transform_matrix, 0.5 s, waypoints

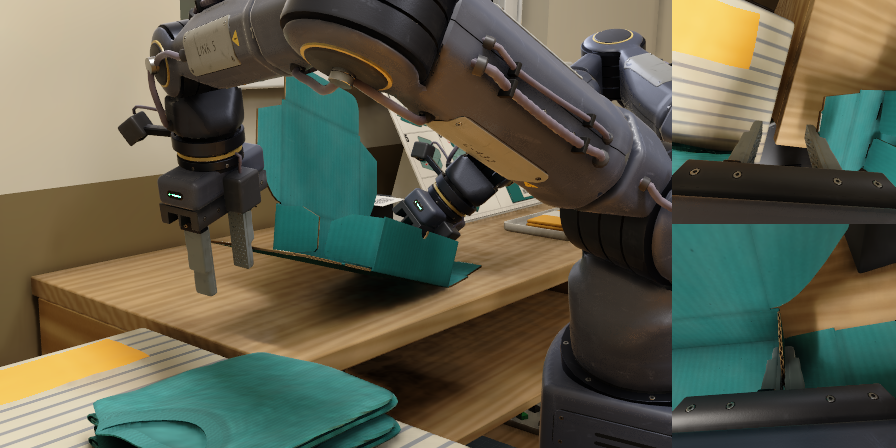R 495 -86 22, 66 26 -70, 4 -95 -32, 2. L 454 289 97, 10 -24 -97, 4 -97 25, 52. Base. Camera -134 952 326, 55 -81 -20, -83 -56 1
right matrix: 0.748 0.039 0.662 0.495 -0.181 -0.948 0.261 -0.086 0.638 -0.315 -0.703 0.022; gripper: 0.002
left matrix: 0.995 0.038 0.095 0.454 0.060 -0.968 -0.243 0.289 0.083 0.248 -0.965 0.097; gripper: 0.052
base: 0.000 0.000 0.000

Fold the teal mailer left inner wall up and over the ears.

right matrix: 0.742 0.032 0.670 0.495 -0.090 -0.985 0.147 -0.082 0.665 -0.170 -0.728 0.016; gripper: 0.000
left matrix: 0.995 0.037 0.098 0.455 0.072 -0.921 -0.383 0.252 0.076 0.387 -0.919 0.112
